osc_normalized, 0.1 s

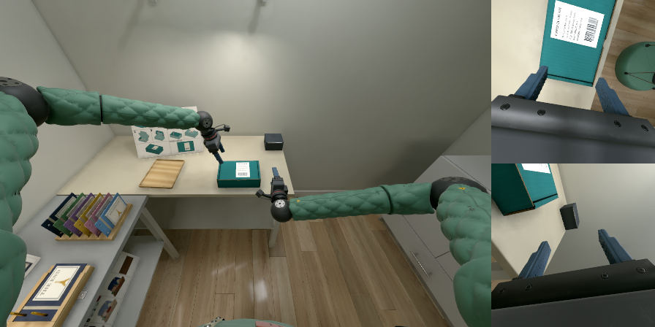R 715 -137 931, 99 2 -15, 15 0 99, 80. L 821 124 977, 1 -31 -95, -100 -1 0, 80. Base. Head 0 42. Camera 149 0 1542, 74 0 -68, 0 -100 0

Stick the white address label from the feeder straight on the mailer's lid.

[0.000, 0.003, 0.001, 0.000, 0.000, 0.000, -0.45, 0.007, 0.066, 0.024, 0.000, 0.000, 0.000, -0.46, 0.000, 0.000, 0.000, 0.000, 0.000]
